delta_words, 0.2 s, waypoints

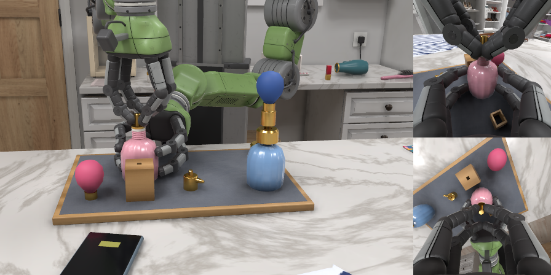R -97 182 666, 2 100 3, -94 1 34, 4, tips 18 -11 146, 18 9 146, -18 7 144, -18 -5 144. L -98 252 661, -23 26 -94, -97 0 24, 49, tips 18 33 146, 18 -32 146, -18 -32 146, -18 33 146. Base. Camera 297, 0 31 95, 100 -1 0

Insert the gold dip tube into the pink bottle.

R left 1 down 2 tipaway 0 open 3t500498500i500501500m500501500r500499500 L down 1 close 15t499477493i502533488m502533488r502467489 B500500500
